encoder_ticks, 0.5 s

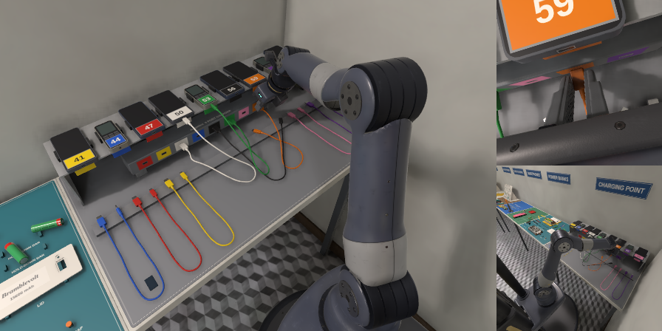R joints 26 32 72 17 49 -33, 614 -221 56, 53 -2 -85, -3 -100 0, 15. Torso joints 324. Base. Camera 59 309 597, 52 -44 -73, -66 -75 -2
2349,2409,2862,2242,2601,1673,15,324,0,0,2048

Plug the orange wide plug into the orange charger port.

2350,2407,2864,2242,2601,1673,30,324,0,0,2048
